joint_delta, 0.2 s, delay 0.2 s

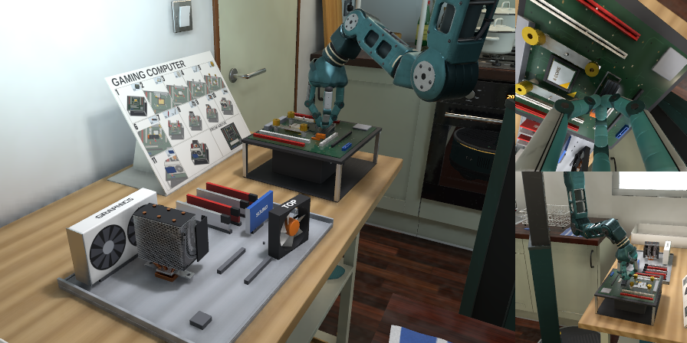R joints 68 2 108 23 -75 147, 259 -320 141, 2 0 -100, -83 55 -2, 0, tips 0 -9 152, 6 4 152, -7 4 152. Torso joints 823. Base. Camera 434 757 488, -1 -91 -41, -100 1 0

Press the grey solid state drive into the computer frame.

R500501500500498502503t500497500i504502500m497502501 B500500500
